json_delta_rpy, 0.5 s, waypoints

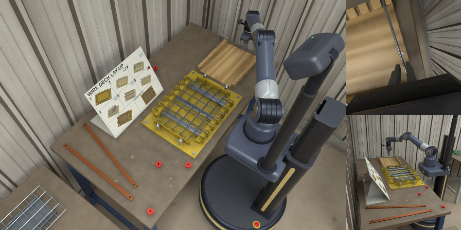R 441 -549 900, 0 0 -100, 0 -100 0, 16. Base. Camera -86 917 2220, 35 -46 -81, -80 -60 0

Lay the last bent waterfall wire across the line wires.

{"arm": {"position": {"x": 0.3, "y": -0.2, "z": -10.2}, "rotation": {"roll": -0.2, "pitch": -0.3, "yaw": 0.4}, "grip": 0.00}, "base": {"forward": 0.1, "left": 0.0, "turn_left": 0.0}}
